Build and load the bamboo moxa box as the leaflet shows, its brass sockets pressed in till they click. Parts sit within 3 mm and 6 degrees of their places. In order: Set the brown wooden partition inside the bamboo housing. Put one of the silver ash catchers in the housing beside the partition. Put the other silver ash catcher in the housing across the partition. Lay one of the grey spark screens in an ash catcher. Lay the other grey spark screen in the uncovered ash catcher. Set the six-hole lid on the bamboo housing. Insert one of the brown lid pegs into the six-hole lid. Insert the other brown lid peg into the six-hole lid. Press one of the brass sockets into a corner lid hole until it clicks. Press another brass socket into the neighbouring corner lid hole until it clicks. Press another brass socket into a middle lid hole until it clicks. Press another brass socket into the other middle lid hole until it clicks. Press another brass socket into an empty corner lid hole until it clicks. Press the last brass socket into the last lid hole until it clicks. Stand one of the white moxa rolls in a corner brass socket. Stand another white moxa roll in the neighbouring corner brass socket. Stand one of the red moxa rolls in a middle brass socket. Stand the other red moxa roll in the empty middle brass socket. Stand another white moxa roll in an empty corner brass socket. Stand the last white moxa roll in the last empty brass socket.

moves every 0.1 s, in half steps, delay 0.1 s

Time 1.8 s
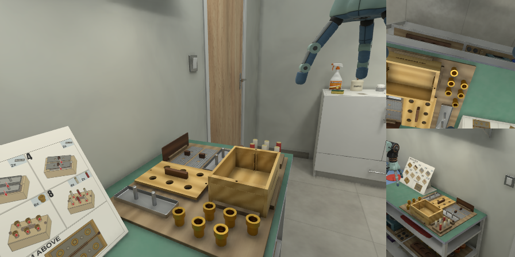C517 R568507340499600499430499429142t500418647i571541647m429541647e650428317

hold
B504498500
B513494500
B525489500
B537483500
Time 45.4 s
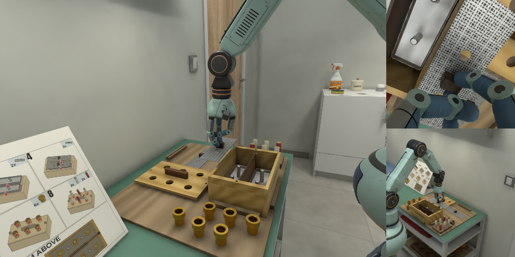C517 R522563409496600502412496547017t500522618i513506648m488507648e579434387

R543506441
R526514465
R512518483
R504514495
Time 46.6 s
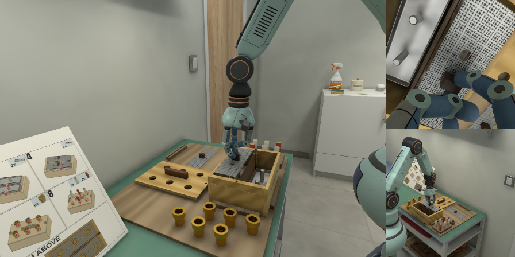C517 R529568398496600501413497549017t500522618i513506648m488507648e578434384

R500524500
R500528500
R500534500
R500530500501500502500
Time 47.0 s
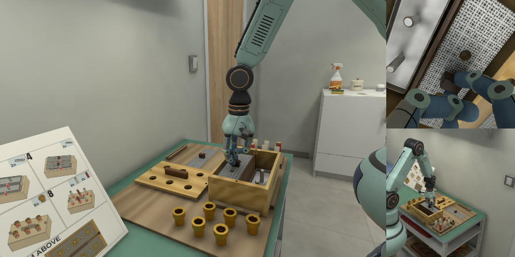C517 R529575398496600501413496549017t500522618i513506648m488507648e574438386

R500526500
R500528500
R500534500
R500528500
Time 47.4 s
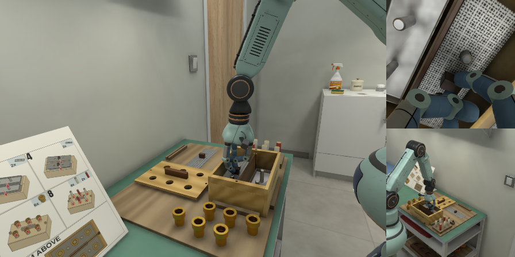C517 R529581398496600501413496549017t500522618i513506648m488507648e570442387

R500520500
R500510500
hold
Rt500500498i497499498m503499498
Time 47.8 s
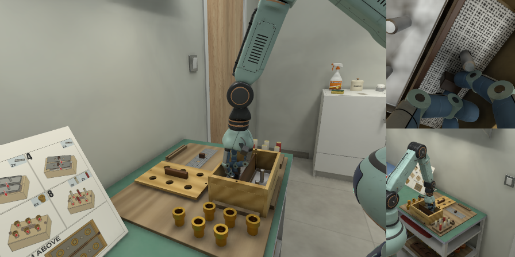C517 R529584398496600501413496549017t500522618i513506648m488507648e569444388

Rt500499498i495499498m504498498
Rt500498499i500502499m499501499
Rt500498499i503504499m497504499
Rt500499498i505505499m496506499
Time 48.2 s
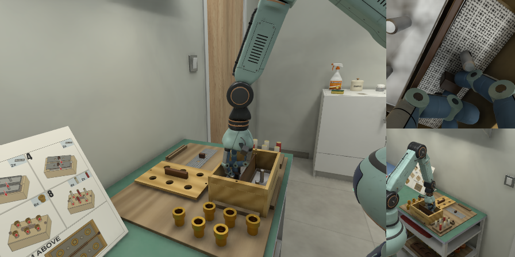C517 R529584398496600501413496549020t500522616i514508647m486507647e569444388

Rt500499500i506505500m495506500
Rt500501502i502501501m498501501
Rt500502499i499498501m501498501
R500502500500500500500t500503497m502497501
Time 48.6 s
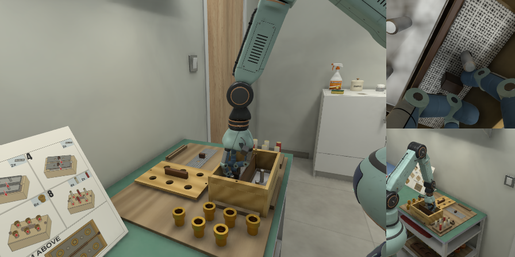C517 R529584398496600501413496549026t500522616i518511648m482511648e569444388

Rt500503495
Rt500501497m501498500
R500500500t500499502i499499500m501499500
Rt500497508
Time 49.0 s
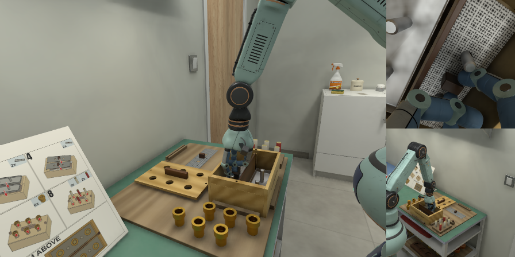C517 R529584398496600501413496549024t500524612i516509648m484509648e569444388

Rt500494512
Rt500495508
Rt500496501
R500500500t500498498
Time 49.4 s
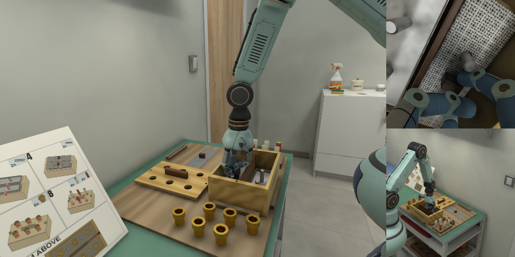C517 R529584398496600501413496549020t500519621i516508648m484509648e569444388

R500490500t500501496
R503474500t500504493
R500450500t500504497
R500432500t500502500i501501499m499501499
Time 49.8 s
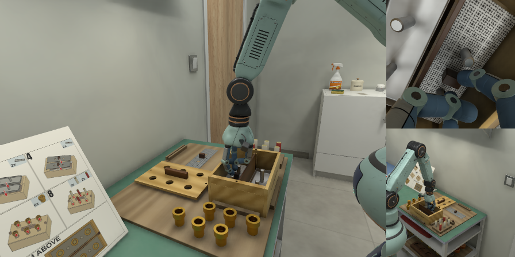C517 R529578398496600501413496549022t500522615i516508648m484509648e572440386

R500432500
R498444504t500500501
R489466521t500500501
R478486540t500500501
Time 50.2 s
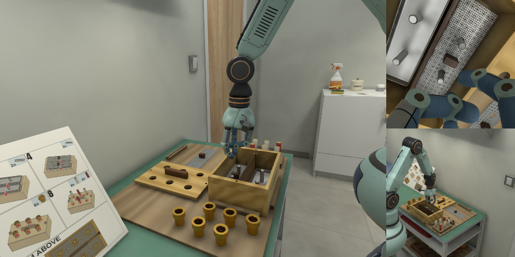C517 R529566400496600501413496549024t500522617i517509647m484509647e580433385

R465502563
R457510582500500497500
R454516591
R453516592499498498500
